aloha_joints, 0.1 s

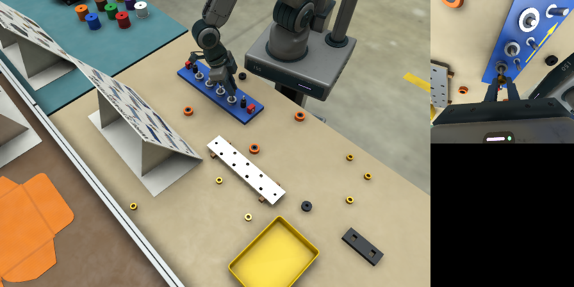R joints 15 16 -6 128 24 52 36, 392 -52 83, -9 34 -93, -96 -28 -1, 18. Torso joints 505. Base. Camera 1035 323 883, -45 -32 -83, -53 85 -4
[0.256, 0.271, -0.105, 2.237, 0.416, 0.899, 0.627, 0.17, 0.505, 0.000, 0.000, 0.000]

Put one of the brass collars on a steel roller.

[0.259, 0.279, -0.108, 2.239, 0.415, 0.891, 0.618, 0.00, 0.505, 0.000, 0.000, 0.000]
